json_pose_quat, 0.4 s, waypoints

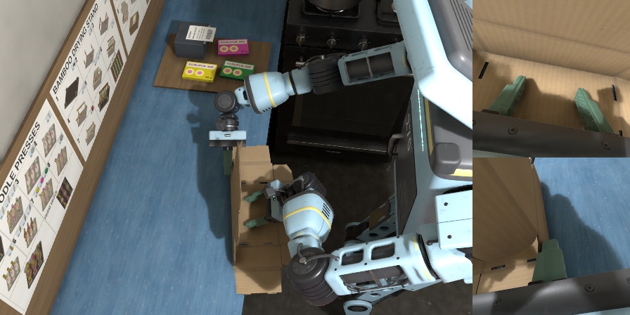R 530 -80 856, -13 84 -52, 99 16 1, 0. L 447 27 818, 76 11 -64, 15 -99 0, 72. Base. Camera 372 657 2048, 10 -55 -83, -99 -16 -1
{"right": {"position": [0.530, -0.080, 0.856], "rotation": [0.369, -0.561, -0.668, -0.320], "gripper": 0.000}, "left": {"position": [0.447, 0.027, 0.818], "rotation": [0.031, -0.902, -0.068, -0.426], "gripper": 0.072}, "base": [0.000, 0.000, 0.000]}

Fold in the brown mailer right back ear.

{"right": {"position": [0.549, -0.113, 0.833], "rotation": [0.277, -0.598, -0.706, -0.259]}, "left": {"position": [0.449, 0.031, 0.805], "rotation": [0.023, -0.953, -0.071, -0.293]}}
